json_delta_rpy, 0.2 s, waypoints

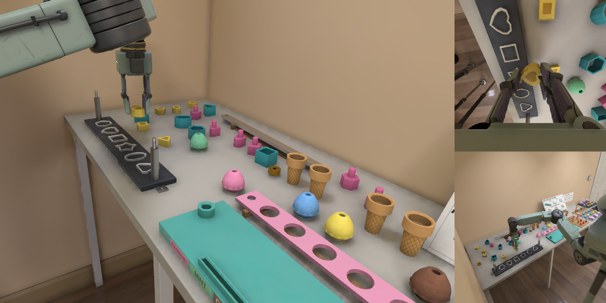R 736 186 113, 0 -1 -100, 95 -30 0, 37. Base. Camera 332 -597 370, 64 65 -41, 73 -68 6

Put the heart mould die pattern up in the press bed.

{"arm": {"position": {"x": -23.6, "y": 62.8, "z": -10.0}, "rotation": {"roll": 0.3, "pitch": 0.0, "yaw": 1.0}, "grip": 0.01}}
